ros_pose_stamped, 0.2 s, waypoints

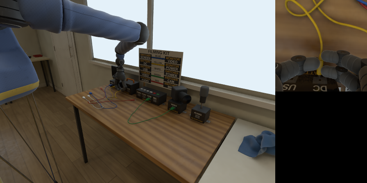R 843 -169 35, -3 2 -100, 33 94 1, 1, tips 0 -14 159, 15 9 161, -15 10 161. Base. Camera -228 -840 540, 84 39 -38, 42 -91 -1
pose: {position: {x: 0.8425, y: -0.1690, z: 0.0352}, orientation: {x: -0.169, y: -0.985, z: -0.006, w: 0.017}}
gripper: {position: 0.0011}
thumb: {thumb_x: 0.0000, thumb_y: -0.0138, thumb_z: 0.1589}
index: {index_x: 0.0152, index_y: 0.0092, index_z: 0.1605}
middle: {middle_x: -0.0152, middle_y: 0.0105, middle_z: 0.1605}
base: {forward: 0.0000, left: 0.0000, turn_left: 0.000}

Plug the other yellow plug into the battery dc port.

pose: {position: {x: 0.8481, y: -0.1711, z: 0.0345}, orientation: {x: -0.171, y: -0.985, z: -0.003, w: 0.016}}
gripper: {position: 0.0000}
thumb: {thumb_x: 0.0000, thumb_y: 0.0022, thumb_z: 0.1480}
index: {index_x: 0.0152, index_y: -0.0038, index_z: 0.1515}
middle: {middle_x: -0.0152, middle_y: -0.0036, middle_z: 0.1525}
